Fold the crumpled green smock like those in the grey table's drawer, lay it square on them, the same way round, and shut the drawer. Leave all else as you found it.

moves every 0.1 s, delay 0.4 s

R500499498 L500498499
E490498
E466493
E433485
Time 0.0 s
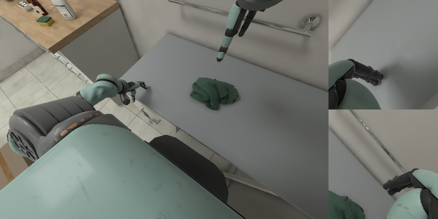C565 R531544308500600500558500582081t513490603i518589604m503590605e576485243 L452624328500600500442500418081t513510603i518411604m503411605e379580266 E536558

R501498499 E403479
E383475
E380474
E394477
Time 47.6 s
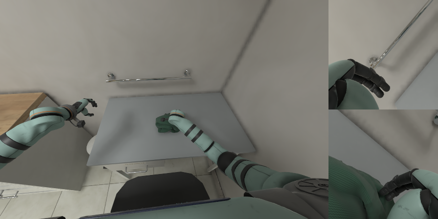C550 R519656356503600508527491596059t513503605i518575606m504576605e563618276 L407610338503594534493535406035t513484604i518437606m503437605e368579236 E494549

Rt500507500i500495500m500497500
Rt500507500
Rm500497500
Rt500507500i500495500m500495500
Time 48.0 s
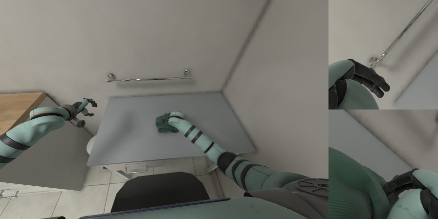C550 R519659356503600508527491596060t513503605i518575606m504576605e564618275 L407610338503594534493534406035t513484604i518437606m503437605e368579236 E494549

R501500500t501516498i500488499m500491499
Rt502526494i500482497m500488498
Rt502527492i500480496m500486498
R500499499t502521493i499484496m500487498
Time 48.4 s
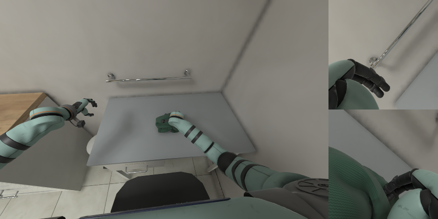C550 R519659356503600508527491596049t513510605i518570606m504572605e564618275 L407610338503594534493534406035t513484604i518437606m503437605e368579236 E494549

Rt501513495i499488496m500489498
Rt501511496i499488496m500491498
Rt501512495i500487496m500493499
Rt501513495i500486496m500493499
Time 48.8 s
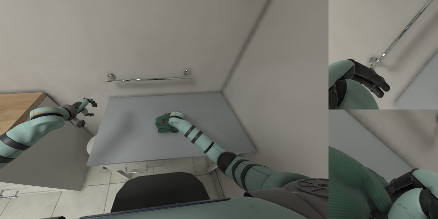C550 R519659356503600508527491596008t514535600i518552603m504558604e564618275 L407610338503594534493534406035t513484604i518437606m503437605e368579236 E494549

Rt501514494i500485495m500493498
Rt501516493i500484494m500492497
Ri500483493
Rt501517492m501492497
hold
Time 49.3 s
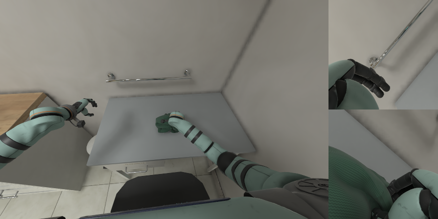C550 R519659356503600508527491596003t514535601i517551604m503551604e563618275 L407610338503594534493534406035t513484604i518437606m503437605e368579236 E494549

hold
Rt500518492
Rm500492497
hold
Ri496482493
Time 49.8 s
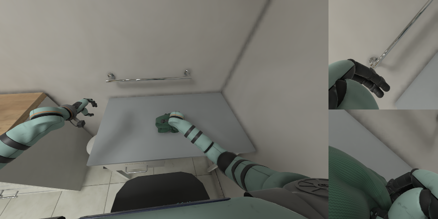C550 R519660356503600508527491596003t516535601i520551605m504549604e563618275 L407610338503594534493534406035t513484604i518437606m503437605e368579236 E494549

Rt500519491m501491496
hold
Ri500481492
hold
Rm500491496
Rt500520490
hold
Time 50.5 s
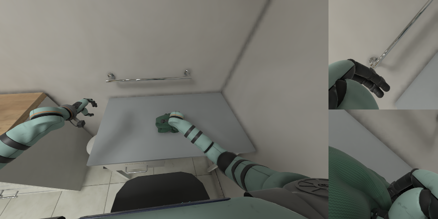C550 R519659356503600508527491596002t515535602i516551605m504548605e563618275 L407610338503594534493534406035t513484604i518437606m503437605e368579236 E494549

hold
R501490499
R501480499t500521490
R501477499
R500478499i496481492e499498503
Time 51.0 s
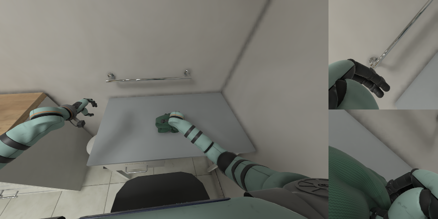C550 R519660356503600508527491596002t516534602i520550605m504548605e563618275 L407610338503594534493534406035t513484604i518437606m503437605e368579236 E494549

R500478499e500498504
R501477499e502497506
R501478499e504495508
R500478499m500490496e501495507
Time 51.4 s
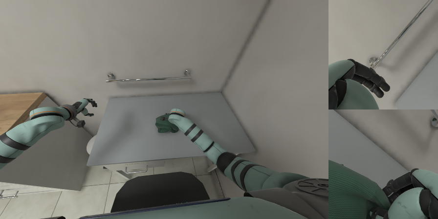C550 R519652356503600508527491596002t517534602i521550605m504549605e563618275 L407610338503594534493535406035t513484604i518437606m503437605e368579236 E494549

R500477499m500490495e497497505
R500478499t500522489e495498504
R500478499e498497506
R500477499e501494509
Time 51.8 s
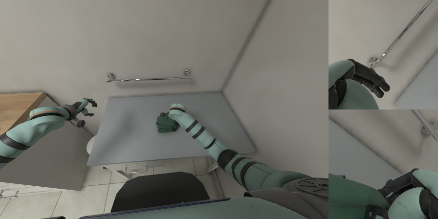C550 R519643356503600508527491596002t517534603i522549605m504549605e564617278 L407610338503594534493535406035t513484604i518437606m503437605e368579236 E494549

R500477499e499495508
R501480499e495497505
R501487499
hold
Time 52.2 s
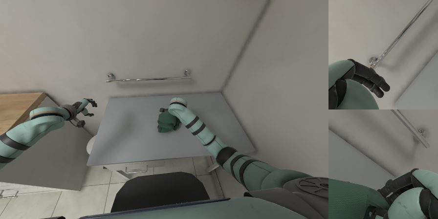C550 R518633356503600508527491596002t517534603i522549605m504548605e563615280 L407610338503594534493534406035t513484604i518437606m503437605e368579236 E494549

hold
hold
hold
hold
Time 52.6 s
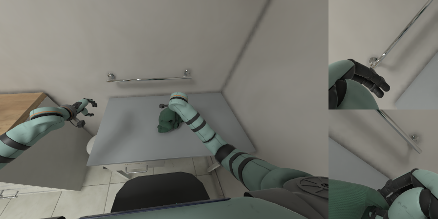C550 R518627356503600508527491596002t517534603i522549605m504548605e561614282 L407610338503594534493534406035t513484604i518437606m503437605e368579236 E494549

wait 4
R501498499
hold
hold
R499489498504497500500
R497476498509494500500
R496469499511493499500
R495468499511492499500e510493508
R495468499511492499500e512492509
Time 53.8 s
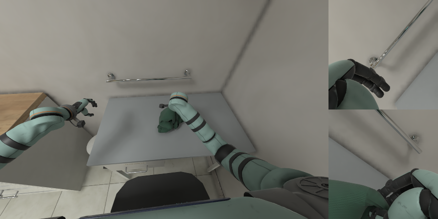C550 R518627356503600508527491596002t517534603i522549605m504548605e561614282 L407610338503594534493534406035t513484604i518437606m503437605e368579236 E494549

R495468499511492500500e511492509
R495468499512492500500e511492509
R496468499512492499500e512491509
R496468498511492499500e511489510
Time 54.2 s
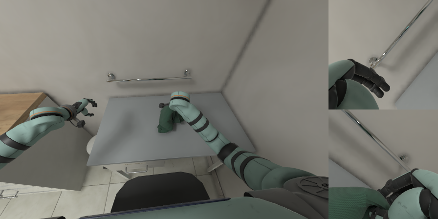C550 R516615356503597523517476596002t517534603i522549605m504548605e565612284 L407610338503594534493535406035t513484604i518437606m503437605e368579236 E494549

R496468498511492499500
R496468499512492499500
R496469499511492500500
R496469499510492501500
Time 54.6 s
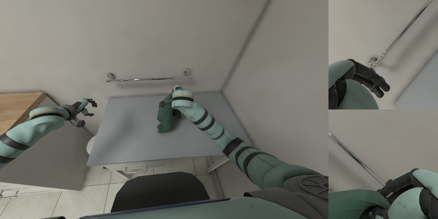C550 R513601356500591540505460591002t517534603i522549605m504548605e569609288 L407610338503594534493534406035t513484604i518437606m503437605e368579236 E494549

R496468499510493502500e510486510
R496468499509494503500e508485511
R496469499508494503500e506487509
R496469499509494503500e505487509
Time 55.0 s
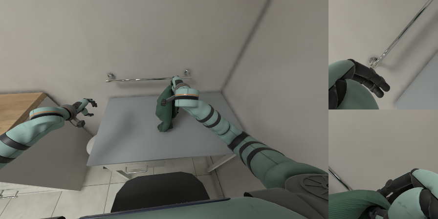C550 R510587357495583555494445583002t517534603i522549605m504548605e574604292 L407610338503594534493534406035t513484604i518437606m503437605e368579236 E494549

R495468498509494503500e506486509
R496468498508494503500
R496468499509494503500
R496469499509494503500
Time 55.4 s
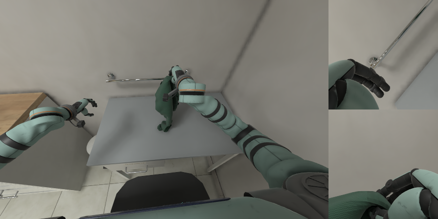C550 R508573357487575565488434574002t517534603i522549605m504548605e577598297 L407610338503594534493534406035t513484604i518437606m503437605e368579236 E494549

R496468499509494503500
R496469498509493503500e506484508
R496469498508493503500e507484507
R496468499508494503500e504485507
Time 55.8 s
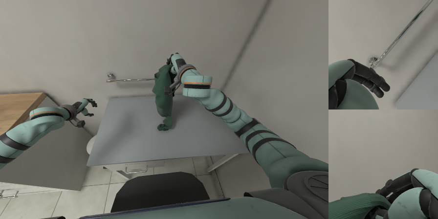C550 R505560357477565573484424563002t517534603i522549605m504548605e579592301 L407610338503594534493534406035t513484604i518437606m503437605e368579236 E494549

R496468499509494503500e503485506
R496469499509494503500e504486506
R496468499509494504500
R496469499509493504500
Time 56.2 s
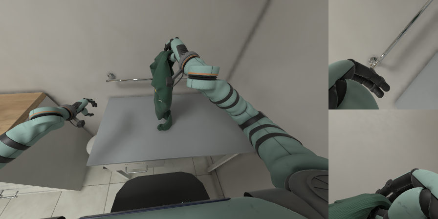C550 R502546357468554577482416551002t517534603i522548605m504548605e581585304 L407610338503594534493534406035t513484604i518437606m503437605e368579236 E494549

R496469499509494503500
R498478499506496502500
R500491499
R501497498
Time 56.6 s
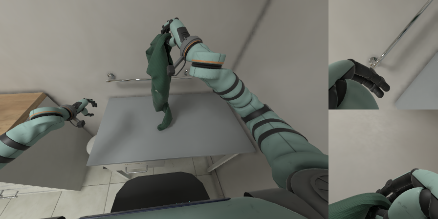C550 R499532358458542580482409538002t517534603i522548605m504548605e581579307 L407610338503594534493534406035t513484604i518437606m503437605e368579236 E494549

hold
hold
hold
hold
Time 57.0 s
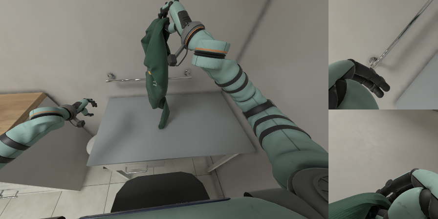C550 R498523358452534581482406529002t517534602i522548605m504548605e582575308 L407610338503594534493534406035t513484604i518437606m503437605e368579236 E494549

hold
hold
hold
hold
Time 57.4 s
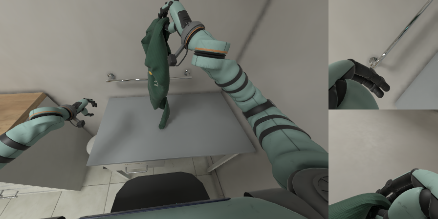C550 R498523358452534581483406529002t517534602i522548605m504548605e582575308 L407610338503594534493534406035t513484604i518437606m503437605e368579236 E494549

hold
hold
hold
hold
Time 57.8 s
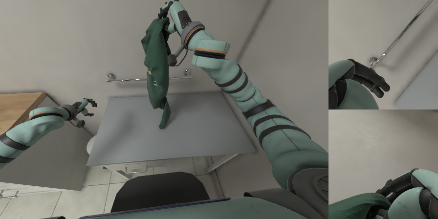C550 R498523358452534581483406529002t517534602i522548605m504548605e582575308 L407610338503594534493534406035t513484604i518437606m503437605e368579236 E494549

hold
hold
hold
hold
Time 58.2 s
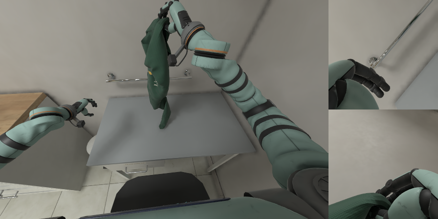C550 R498523358452534581483406529002t517534602i522548605m504548605e582575308 L407610338503594534493534406035t513484604i518437606m503437605e368579236 E494549

hold
hold
hold
hold
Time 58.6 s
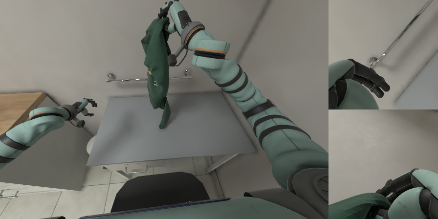C550 R498523358452534581483406529002t517534602i522548605m504548605e582575308 L407610338503594534493534406035t513484604i518437606m503437605e368579236 E494549

hold
hold
hold
L506499500500498493500t500504500i500496500m500496500
L511500501500497487500t500509500i500490500m500490500
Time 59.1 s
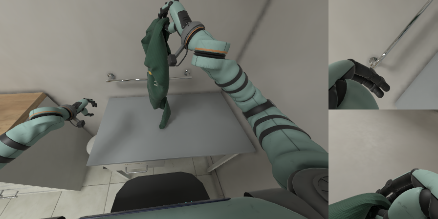C550 R498523358452534581483406529002t517534602i522548605m504548605e582575308 L407610338503594534493534406035t513484604i518437606m503437605e368579236 E494549

L513501502501496485500t500515500i500485500m500485500
L514501502501496484500t500514500i500486500m500486500
L514501502501496484500t500510500
L513501501501496485500
L513501501501496485500
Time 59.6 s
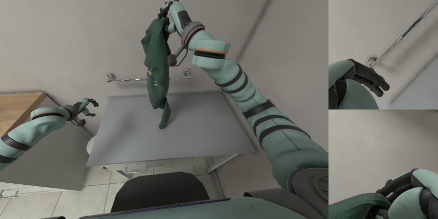C550 R498523358452534581483406529002t517534602i522548605m504548605e582575308 L409610338511593534499535406041t513488604i518434606m503433605e369581236 E494549

L513501502501496484500
L513501502500497484500
L514501501500497485500
L514502501501496485500
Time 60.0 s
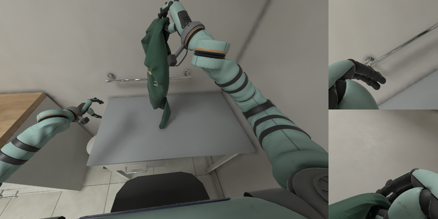C550 R498523358452534581483406529002t517534602i522548605m504548605e581575308 L415611339531588537513534407069t513501604i518420606m503420606e372588235 E494549

L513502502501496484500
L513501502501496484500
L513502501501496485500
L514502501501496485500
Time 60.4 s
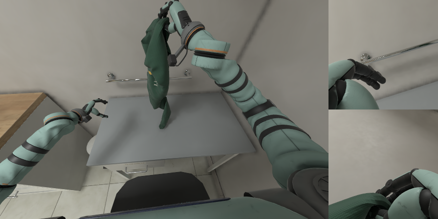C550 R498523358452534581483406529002t517534602i522548605m504548605e581575308 L421612341549578539526530408070t513502604i518420606m503419605e377596235 E494549

L514502501500496484500
L514502502500496484500
L514502502501496485500
L514502501501496485500
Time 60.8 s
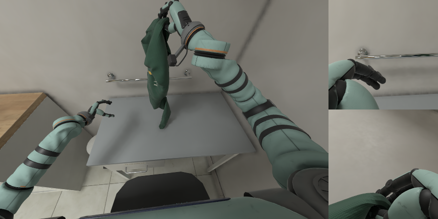C550 R498523358452534581483406529002t517534602i522548605m504548605e581575308 L427613342564563544539523411070t513502604i518420606m503419605e384604233 E494549

L514502501501496485500
L514502501501496485500
L513502501500497485500
L508501500500498491500
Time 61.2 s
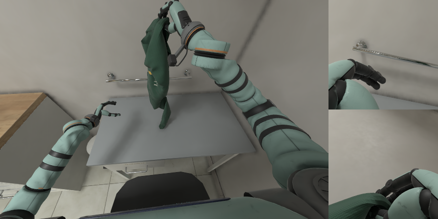C550 R498523358452534581483406529002t517534602i522548605m504548605e581575308 L434614344574546548548513413070t513502604i518420606m503419605e393612232 E494549

L503499500
hold
hold
hold
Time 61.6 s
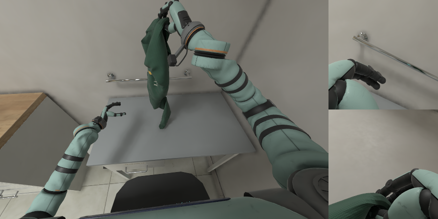C550 R498523358452534581483406529002t517534602i522548605m504548605e581575308 L440615345580527553555501416070t513502604i518420606m503419605e402619231 E494549

hold
R501497499501496500500
R502497501501491500500
R503497502500490500500
R502497502500490500500
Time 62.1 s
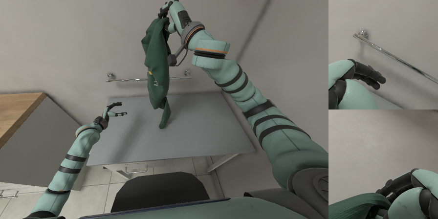C550 R498523358452534581483406529002t517534602i522549605m504548605e581575308 L440615345580525554556500417070t513502604i518420606m503419605e404619231 E494549

R501497501500490500500
R501497501500490500500
R501497501500490500500
R501497502500490500500
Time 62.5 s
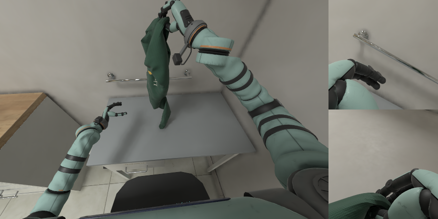C550 R498522358444534576479406527002t517534603i522548605m504548605e586573307 L440615345580525554556500417070t513502604i518420606m503419605e404619231 E494549

R501496502500490500500
R501497501500490500500
R501497501501490501500
R501497502501490501500
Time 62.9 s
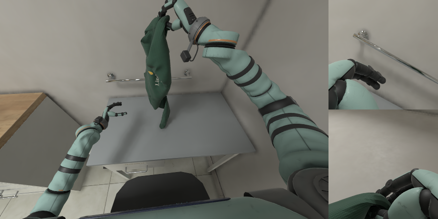C550 R497522359433534566475406524002t517534603i522548605m504548605e592568306 L440615345580526554556500417070t513502604i518420606m503419605e404619231 E494549

R501497502500490500500
R501496502500490499500
R501496502500490500500
R501497501500490500500
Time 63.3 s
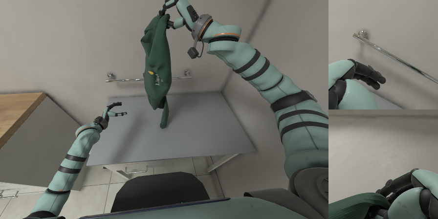C550 R497521360424534555472406519002t517534603i522548605m504548605e597561305 L440615345580526554556500417070t513502604i518420606m503419605e404619231 E494549

R500497501500490500500
R500496502500490500500
R500497502500490500500
R501497501500490499500
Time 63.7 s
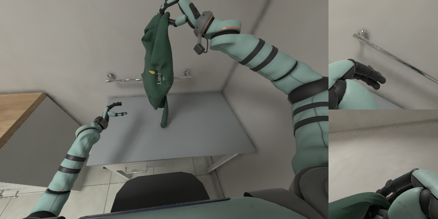C550 R497521362416534543470406515002t517534603i522548605m504548605e600549303 L440615345580526554556500417070t513502604i518420606m503419605e404619231 E494549

R500497501500490499500
R500497502500491500500
R500497502500491500500
R500497501500490500500
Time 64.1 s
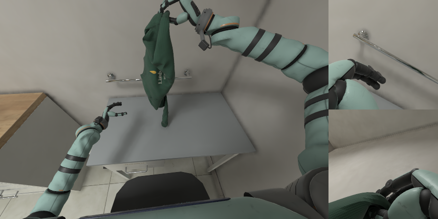C550 R497520363411534529468406510002t517534603i522548605m504548605e599538303 L440615345580526554556500417070t513502604i518420606m503419605e404619231 E494549

R500497502500490500500
R499497502500490500500
R499496502500490500500
R500497502500490500500
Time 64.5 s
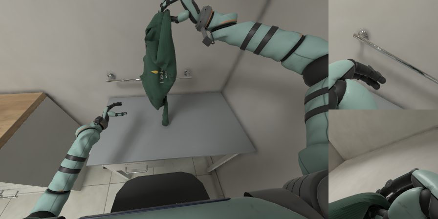C550 R497519364407534516466406505002t517534603i522548605m504548605e595533305 L440615345580526554556500417070t513502604i518420606m503419605e404619231 E494549

R500497501500491500500
R500497501500491500500
R500497502500490500500
R499497501500491500500
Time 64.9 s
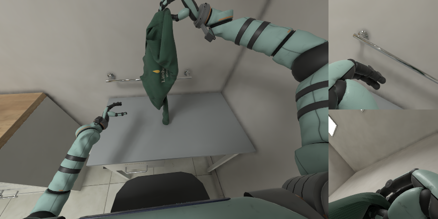C550 R497519365406534501466406500002t517534603i522548605m504548605e588532308 L440615345580526554556500417070t513502604i518420606m503419605e404619231 E494549

R499497500500495500500
hold
hold
R501498498500500501500
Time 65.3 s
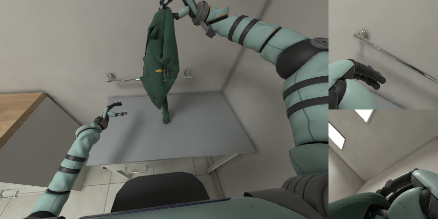C550 R497518366407535487466406495002t518534603i522548605m504548605e580532312 L440615345580526554556500417070t513502604i518420606m503419605e404619231 E494549

R501498498
hold
hold
hold
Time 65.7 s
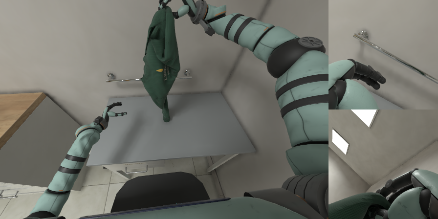C550 R497518366408535483466406493002t518534603i522548605m504548605e577532313 L440615345580526554556500417070t513502604i518420606m503419605e404619231 E494549

hold
hold
hold
hold
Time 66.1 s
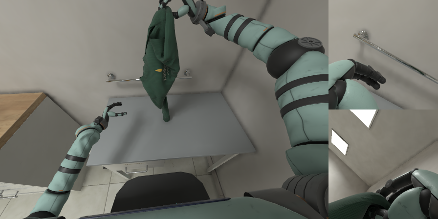C550 R497518366408534483466406494002t518534603i522548605m504548605e576532313 L440615345580526554556500417070t513502604i518420606m503419605e404619231 E494549

hold
L510491499502504497500
L519484499503508493500
L521482500504510492500
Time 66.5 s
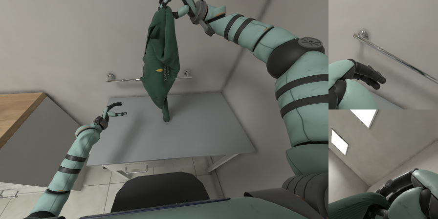C550 R497518366408534483466406494002t518534603i522548605m504548605e576532313 L440615345580526554556500417070t513502604i518420606m503419605e404619231 E494549

L521482500504510492500
L521481499504509493500
L522481499504509493500
L523481500504510492500
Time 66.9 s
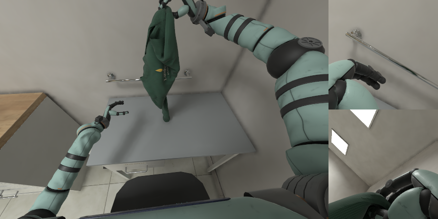C550 R497518366408534483466406493002t518534603i522548605m504548605e576532313 L445612345585520549551499414070t513502604i518420606m503419605e402618233 E494549

L521482500503509493500
L512489499502505496500
hold
L501498498500501500500
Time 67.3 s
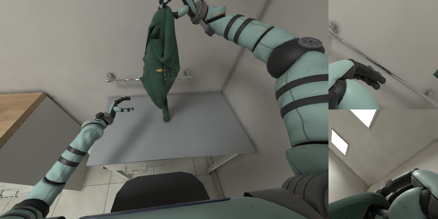C550 R497518366408534483466406494002t518534603i522548605m504548605e576532313 L455604345592507538538500407070t513502604i518420606m503419605e396613239 E494549

hold
hold
hold
hold
